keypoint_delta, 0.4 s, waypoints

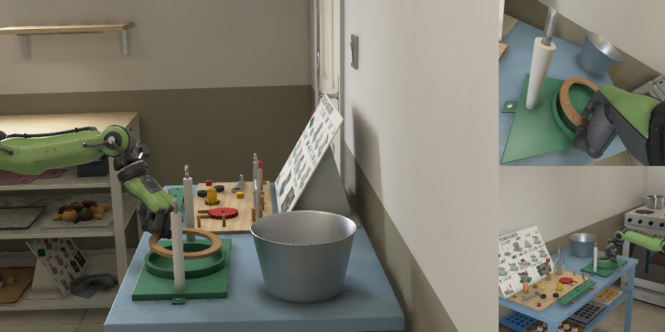R -206 513 1461, -8 100 5, 83 10 -55, 5, tips 18 33 107, 19 59 108, 6 45 63, -10 43 55. Base. Camera 571, -1 24 97, 100 3 0

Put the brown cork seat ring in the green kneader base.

R500508499505501497498500502t500503498i501495497m500499500r500500500 B500500500
